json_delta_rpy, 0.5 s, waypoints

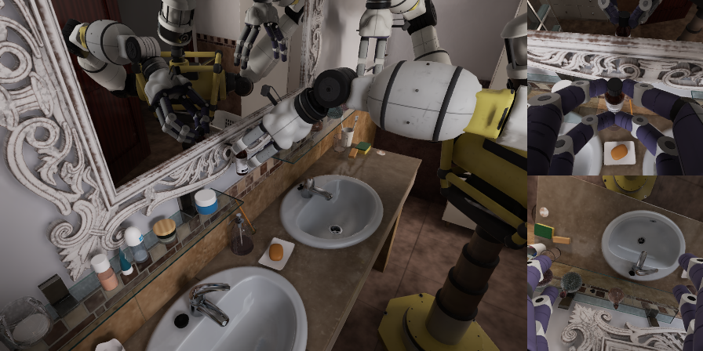R 377 -429 245, 0 0 -100, 52 85 0, 202, tips 29 -117 235, 29 116 235, -29 116 235, -29 -116 235. L 919 -161 145, 55 -50 -66, -68 -73 -1, 18, tips 29 21 235, 29 -23 234, -29 -10 230, -29 10 230. Camera 1057 637 583, -19 -82 -54, -97 25 -4

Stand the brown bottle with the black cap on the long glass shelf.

{"right": {"position": {"x": 0.0, "y": 0.1, "z": 0.0}, "rotation": {"roll": -0.1, "pitch": -0.1, "yaw": 0.0}}, "left": {"position": {"x": -143.5, "y": -118.6, "z": -3.7}, "rotation": {"roll": 0.0, "pitch": 0.9, "yaw": -21.9}, "grip": 0.02, "thumb": {"thumb_x": 0.0, "thumb_y": -14.5, "thumb_z": -5.7}, "index": {"index_x": 0.0, "index_y": 21.9, "index_z": -8.6}, "middle": {"middle_x": 0.0, "middle_y": 9.4, "middle_z": -4.1}, "ring": {"ring_x": 0.0, "ring_y": -9.8, "ring_z": -4.0}}}
